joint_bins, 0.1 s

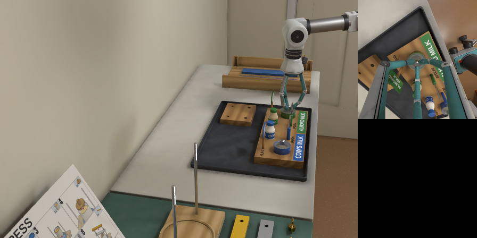R joints 87 82 -89 102 -92 84 76, 449 -424 73, 1 1 -100, -57 82 0, 10, tips 0 -14 199, 9 5 199, -9 5 199. Torso joints 323. Base. Camera 229 1260 836, 34 -83 -44, -93 -36 -3

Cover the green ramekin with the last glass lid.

127 128 128 128 128 127 128 12 128 123 130 135 132 131 121 132 131 128 128 128 128
